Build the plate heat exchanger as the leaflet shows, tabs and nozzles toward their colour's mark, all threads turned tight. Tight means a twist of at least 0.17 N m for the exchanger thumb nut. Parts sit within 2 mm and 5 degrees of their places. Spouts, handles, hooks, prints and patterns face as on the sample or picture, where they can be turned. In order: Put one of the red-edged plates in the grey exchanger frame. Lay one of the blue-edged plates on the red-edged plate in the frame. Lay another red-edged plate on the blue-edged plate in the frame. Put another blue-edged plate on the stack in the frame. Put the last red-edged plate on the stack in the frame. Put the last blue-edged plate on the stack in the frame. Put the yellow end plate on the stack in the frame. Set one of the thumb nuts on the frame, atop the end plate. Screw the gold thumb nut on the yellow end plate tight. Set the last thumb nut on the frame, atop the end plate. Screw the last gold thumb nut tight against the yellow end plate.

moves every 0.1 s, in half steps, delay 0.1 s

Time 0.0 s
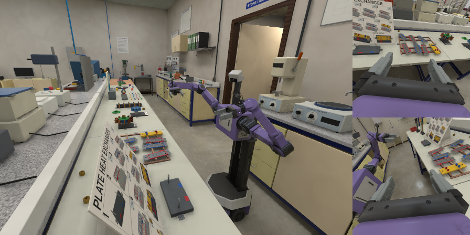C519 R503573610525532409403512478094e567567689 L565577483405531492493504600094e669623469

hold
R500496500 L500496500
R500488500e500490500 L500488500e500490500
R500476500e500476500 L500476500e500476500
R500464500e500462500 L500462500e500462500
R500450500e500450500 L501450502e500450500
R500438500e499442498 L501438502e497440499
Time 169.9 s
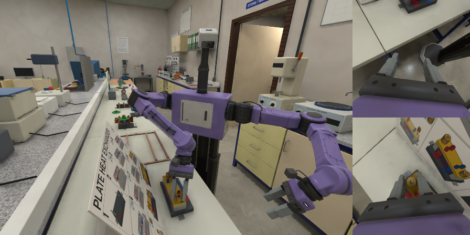C519 R505625369490588453402499519033e453545448 L584620358436574523535501594067e655563420

R503500509553500489500
R503500509553498489500
R503498509549498488500
R503498508543498490500
R503498508532476495500
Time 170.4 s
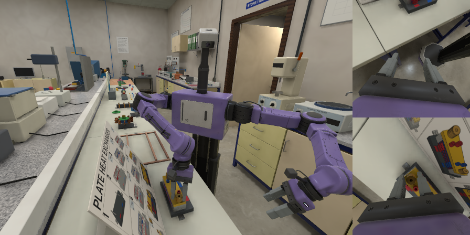C519 R505625370497599486402499519033e460549444 L584620358436574523535501594067e655563420

R502498506519436499500
R501500504509394501500
R498500501503368501500
R498500501500356500500
R500500500500352500500
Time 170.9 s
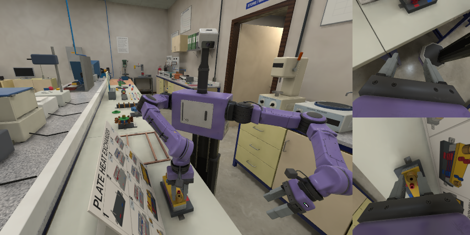C519 R506625371500600500405500469033e465551442 L584620358436574523535501594067e655563420

R500498500500350500500
R500500500500350500500
R500500500500350500500
R500500500500350500500
R500500500500352500500
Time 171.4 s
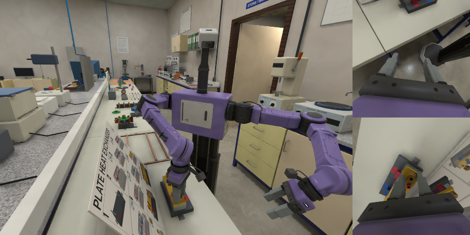C519 R506625371500600500473500404033e465551442 L584620358436574523535501594067e655563420

R500500500500352500500
R500500500500352500500
R500500500500350500500
R500498500500350500500
R498498501500350500500
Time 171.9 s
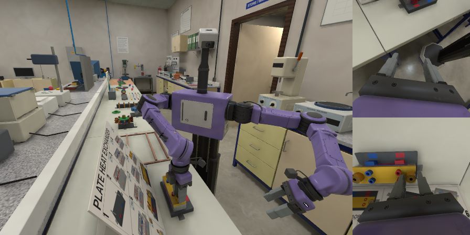C519 R506625371500600500564500423033e465551442 L584620358436574523535501594067e655563420

R498498501500374500500
R499500503500416500500
hold
hold
R500500500
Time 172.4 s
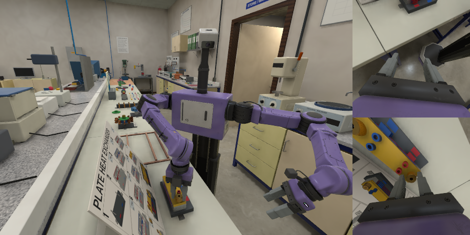C519 R505625371500600500598500478033e465551442 L584620358436574523535501594067e655563420

hold
hold
hold
R500500500500544500486
R500500500500588500500
R500500500500628500500
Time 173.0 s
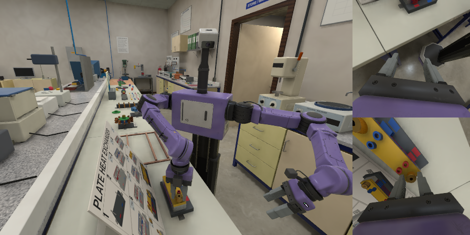C519 R505625371500600500597500476033e465551442 L584620358436574523535501594067e655563420

R500500500500644500500
R500500500500650500500e501496502
R500500500500652500500
R500500500500654500500
R500500500500654500500
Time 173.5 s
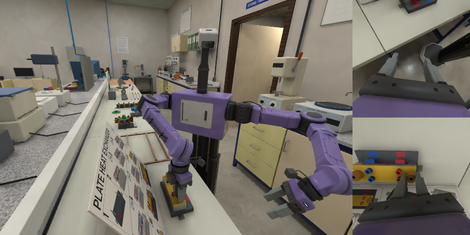C519 R505625371500600500534500406024e465551442 L584620358436574523535501594067e655563420

R500500500500654500500
R500500500500654500500
R500500500500654500500
R500500500500654500500
R500500500500654500500
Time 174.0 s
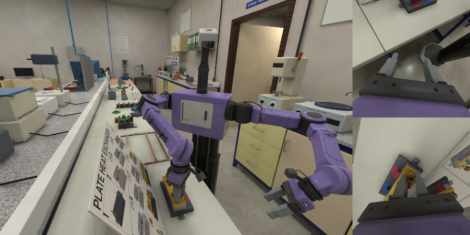C519 R505625371500600500438500421024e465552442 L584620358436574523535501594067e655563420

R500500500500654500500
R500500500500654500500
R500500500500654500500
R500500500500654500500
R500500500500654500500
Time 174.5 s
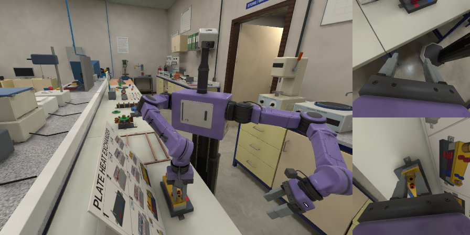C519 R505625371500600500400500510024e465552442 L584620358436574523535501594067e655563420

R500500500500654500500e502498499
R500500500500654500500
R500500500500652500500
R500500500500652500500
R500500500500652500500
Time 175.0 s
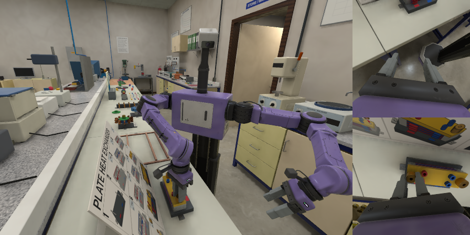C519 R506625371500600500454500589024e465552442 L584620358436574523535501594067e655562420

R500500500500654500500
R500500500500654500500
R500500500500654500500
R500500500500654500500
R500500500500646500500
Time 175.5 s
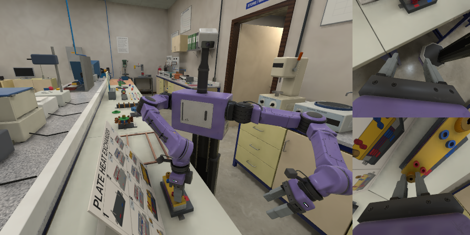C519 R506625371500600500550500586024e464553442 L584620358436574523535501594067e655562419

R500500500500610500500
R500500500500566500500
hold
hold
hold
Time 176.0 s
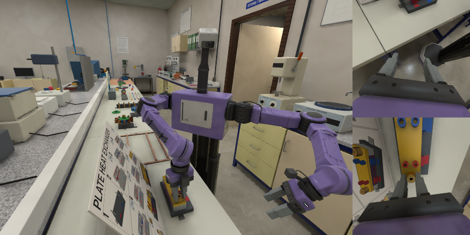C519 R506625371500600500589500545024e464554442 L584620358436574523535501594067e655562419

hold
R500500500500456500510
R500500500500410500509
R500500500500372500500
R498500501500354500500
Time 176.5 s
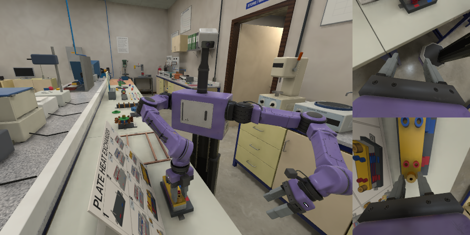C519 R506625371500600500577500564033e464554442 L584620358436574523535501594067e655562419

R498498501500350500500
R498498501500348500500
R500500500500346500500
R500500500500346500500
R500500500500346500500
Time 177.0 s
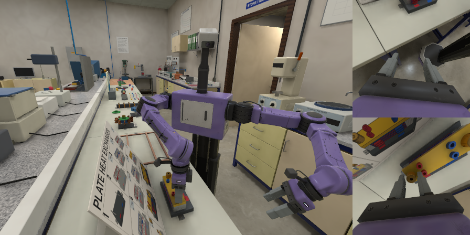C519 R505625371500600500489500599033e464553442 L584620358436574523535501594067e655562419

R500500500500346500500
R500500500500346500500
R500500500500346500500
R500500500500348500500
R501500502500348500500
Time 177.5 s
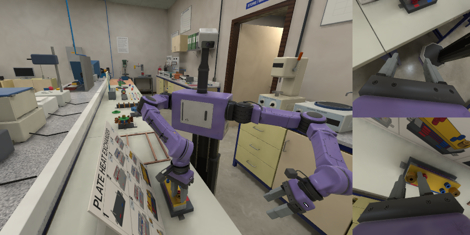C519 R505625371500600500415500553033e465553442 L584620358436574523535501594067e655562419

R501500502500346500500
R500500500500346500500
R498500501499346498500
R500500500499346498500
R500498500500346500500
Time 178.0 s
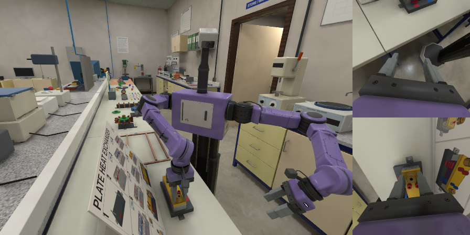C519 R506625371500600500414500448033e465552442 L584620358436574523535501594067e655562419

R500498500500346500500
R500498500500346500500
R500500500500348500500
R500500500500348500500
R498500501500348500500
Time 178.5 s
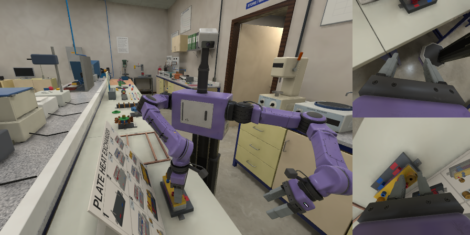C519 R506625371500600500498500400033e465552442 L584620358436574523535501594067e655562419

R498500501500346500500
R498500501500346500500
R500500500500346500500
R500500500500354500500
R500500500500390500500
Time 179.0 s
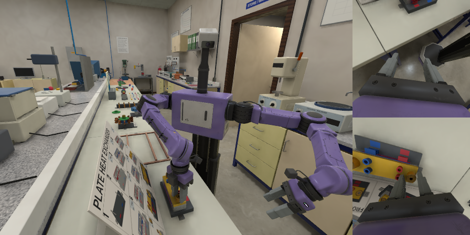C519 R505625371500600500577500436033e465551442 L584620358436574523535501594067e655562419

hold
hold
hold
hold
hold
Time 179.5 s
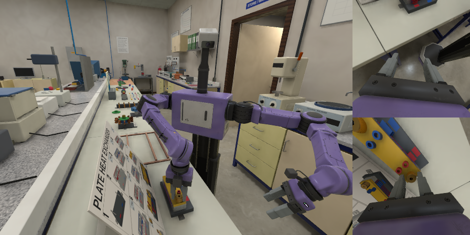C519 R505625371500600500598500479033e465551442 L584620358436574523535501594067e655562419

R501498502500544500486
R501500502500588500500
R501500502500628500500e501494502
R501500502500646500500
R501500502500650500500
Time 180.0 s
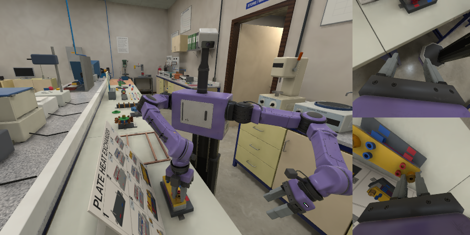C519 R505625371500600500586500449024e465551442 L584620358436574523535501594067e655562419

R501500502500652500500
R500500500500652500500
R500500500500654500500
R500500500500654500500
R500500500500654500500
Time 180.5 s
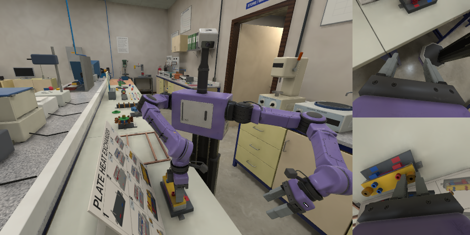C519 R505625371500600500494500400024e465551442 L584620358436574523535501594067e655563419

R502500499500654500500
R502500499500654500500
R502500499500654500500
R500500500500654500500
R499500498500654500500
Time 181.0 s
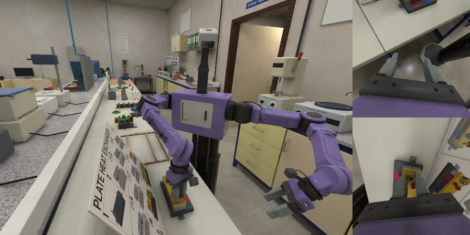C519 R505625371500600500413500451024e465552442 L584620358436574523535501594067e655563420

R499500498500654500500
R499500498500654500500
R499500498500654500500e504498499
R499500498500654500500
R499500498500654500500
